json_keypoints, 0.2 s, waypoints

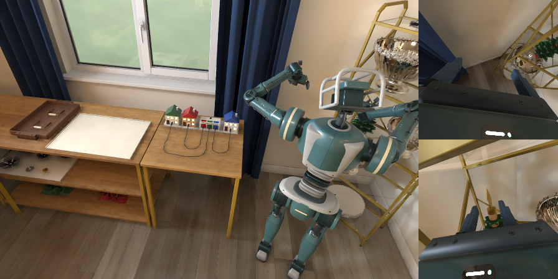R 675 -138 335, 99 -15 0, -15 -99 1, 45. L 498 316 394, 67 -10 -73, -13 -99 2, 110. Base. Camera -1133 9 1147, 67 40 -63, 54 -84 4
{"right": {"points": [556.8, -120.0, 335.0, 680.3, -105.9, 334.6, 670.6, -170.0, 335.6]}, "left": {"points": [417.2, 327.9, 482.2, 489.7, 251.8, 395.2, 506.2, 380.5, 393.1]}, "base": [0.0, 0.0, 0.000]}

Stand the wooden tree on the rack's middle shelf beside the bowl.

{"right": {"points": [507.9, -113.1, 335.4, 631.4, -99.2, 333.8, 621.5, -163.3, 334.5]}, "left": {"points": [417.2, 328.5, 481.8, 489.8, 252.3, 394.9, 506.5, 380.9, 393.0]}, "base": [-0.5, -0.2, 0.000]}
